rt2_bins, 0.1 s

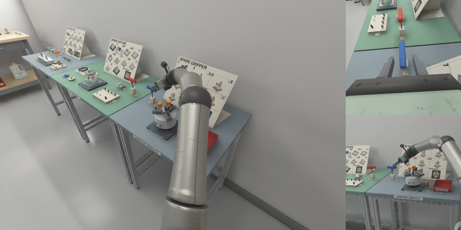R 644 -525 138, 82 1 -58, 1 -100 0, 45. Camera -12 84 607, 51 -60 -61, -76 -65 0

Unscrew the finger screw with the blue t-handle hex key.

0 135 128 123 128 128 128 151
